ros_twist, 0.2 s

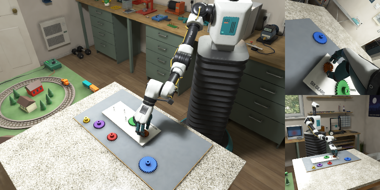R 679 -372 57, 2 -1 -100, 94 -34 3, 33, tips 15 23 124, 24 71 125, 6 71 125, -10 40 62, -21 39 58. Base. Camera 1391 -194 869, -76 -20 -62, -24 97 -2

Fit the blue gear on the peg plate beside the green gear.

twist: {linear: {x: -0.002, y: 0.003, z: 0.100}, angular: {x: 0.00, y: 0.00, z: 0.00}}
gripper: {position: 0.033}
thumb: {thumb_x: 0.000, thumb_y: 0.000, thumb_z: 0.000}
index: {index_x: 0.000, index_y: 0.000, index_z: 0.000}
middle: {middle_x: 0.000, middle_y: 0.000, middle_z: 0.000}
ring: {ring_x: 0.000, ring_y: -0.001, ring_z: 0.008}
little: {little_x: -0.002, little_y: 0.001, little_z: 0.005}
cmd_vel: {linear: {x: 0.000, y: 0.000}, angular: {z: 0.00}}
